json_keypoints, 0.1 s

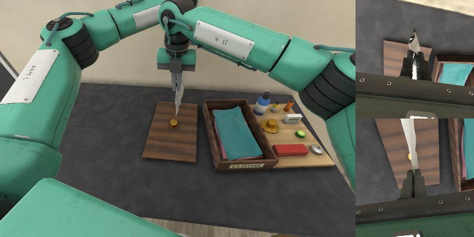R 557 186 201, 0 1 -100, 25 -97 -1, 2. L 746 230 200, 0 0 -100, 24 -97 0, 8. Base. Head 20 46. Camera 133 27 517, 65 24 -72, 34 -94 0
{"right": {"points": [557.2, 184.9, 321.4, 553.8, 197.1, 201.6, 559.5, 175.3, 201.3]}, "left": {"points": [745.1, 229.1, 320.1, 748.9, 215.9, 200.1, 742.2, 243.1, 200.2]}, "base": [0.0, 0.0, 0.000], "head": [0.350, 0.800]}

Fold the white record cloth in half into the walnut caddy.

{"right": {"points": [557.0, 185.7, 321.4, 554.0, 196.5, 201.5, 559.0, 177.1, 201.3]}, "left": {"points": [744.9, 230.0, 320.1, 748.5, 217.7, 200.1, 742.3, 242.4, 200.1]}, "base": [2.2, -11.1, 0.000]}
